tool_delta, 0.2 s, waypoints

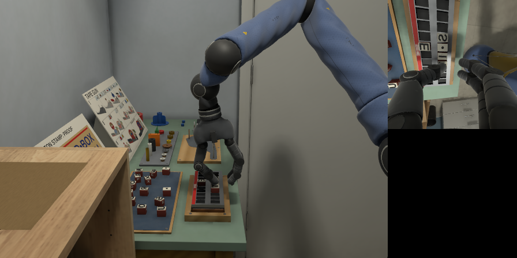R 75 436 959, 18 98 0, 98 -18 -4, 25, tips 0 -25 176, 15 23 178, -15 23 178. Base. Camera 523, 0 29 96, 100 1 0

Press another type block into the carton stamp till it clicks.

R500499507500500500500t500501500i500499500m500500500 B500500500
